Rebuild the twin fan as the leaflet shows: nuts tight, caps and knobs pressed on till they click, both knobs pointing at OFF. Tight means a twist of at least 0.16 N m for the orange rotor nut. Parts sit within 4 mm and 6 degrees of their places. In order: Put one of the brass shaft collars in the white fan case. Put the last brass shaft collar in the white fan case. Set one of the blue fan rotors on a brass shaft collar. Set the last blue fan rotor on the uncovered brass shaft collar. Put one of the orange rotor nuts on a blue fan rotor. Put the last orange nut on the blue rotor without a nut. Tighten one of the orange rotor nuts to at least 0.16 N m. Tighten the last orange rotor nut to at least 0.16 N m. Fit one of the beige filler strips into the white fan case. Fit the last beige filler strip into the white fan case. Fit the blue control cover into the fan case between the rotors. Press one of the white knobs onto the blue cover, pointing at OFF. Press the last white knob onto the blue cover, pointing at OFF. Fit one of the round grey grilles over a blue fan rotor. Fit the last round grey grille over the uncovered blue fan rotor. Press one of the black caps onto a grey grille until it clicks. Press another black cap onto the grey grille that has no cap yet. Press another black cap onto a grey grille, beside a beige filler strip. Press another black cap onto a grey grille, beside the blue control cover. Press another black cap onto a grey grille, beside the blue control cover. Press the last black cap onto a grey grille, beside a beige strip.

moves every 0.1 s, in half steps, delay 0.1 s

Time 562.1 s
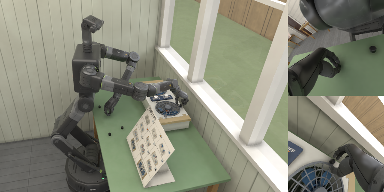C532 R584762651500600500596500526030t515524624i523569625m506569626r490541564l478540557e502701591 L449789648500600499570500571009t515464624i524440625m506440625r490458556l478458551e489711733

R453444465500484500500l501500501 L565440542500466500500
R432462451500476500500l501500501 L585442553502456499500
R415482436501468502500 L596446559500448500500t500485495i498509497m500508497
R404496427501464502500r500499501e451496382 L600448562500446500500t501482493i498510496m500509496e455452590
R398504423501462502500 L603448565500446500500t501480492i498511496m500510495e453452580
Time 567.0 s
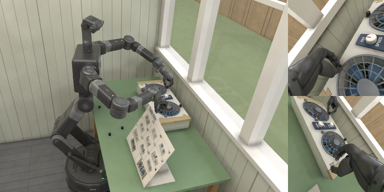C532 R539754616500600500565500576029t515525624i523569625m506569626r490540566l479540559e473696538 L565764718500600500403500525009t514465624i523441625m505440625r490457556l478458550e478689763

L498516501t502485495
L498520501t502482494i499508497m500507497
L496518502501500502500t502480493i499509497m500508497
Lt502479492m500508497
L498506501i498508497
L498496501
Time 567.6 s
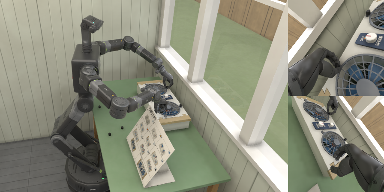C532 R538754616500600500565500576029t515525624i523569625m506569626r490540566l479540559e474696538 L565765718501600500403501525008t515465624i524443624m505441624r490457556l478458550e478690762

L498492501
L498488501
L498488501
R496496500
hold
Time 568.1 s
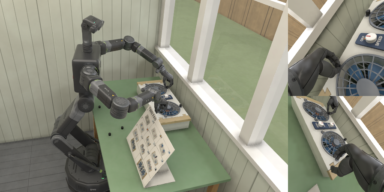C532 R539754616499600500565500576029t515525624i523569625m506569626r490540566l479540559e473696538 L565765718500600500403500525008t515465624i523442625m505441625r490457556l478458550e478690763

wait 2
L498496501t501490497i499505498m500505498
L498500501t500499500i500501500m500501500
L498502501t500501500i500499500m500499500
Lt500501500i500498500m500498500
Lt500501500i500498500m500497500
